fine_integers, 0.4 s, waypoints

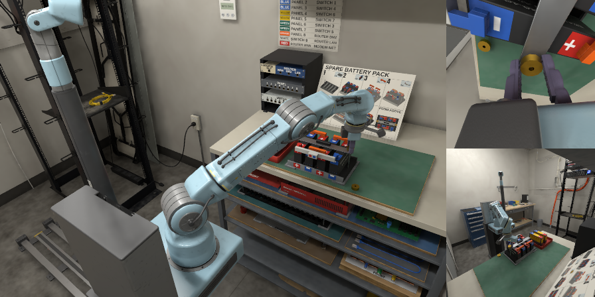R 691 -264 132, -1 0 -100, 88 47 0, 27. Base. Camera -374 -536 836, 64 54 -54, 60 -80 -9
69140,-26381,13246,-16172,-26877,40,2658,0,0,0

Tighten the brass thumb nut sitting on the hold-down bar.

69099,-25661,13246,-21459,-22864,27,0,-3,17,1
